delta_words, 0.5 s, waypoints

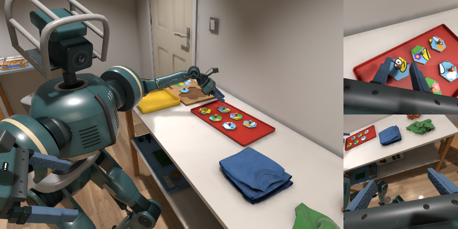R -203 329 307, 68 63 37, 42 9 -91, 110. L 257 569 1145, 73 67 -14, -18 0 -98, 41. Base. Camera 1409, -1 50 86, 100 3 0

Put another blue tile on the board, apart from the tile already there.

R right 0 L right 64 down 15 near 81 cw 24 tipleft 1 B500500500
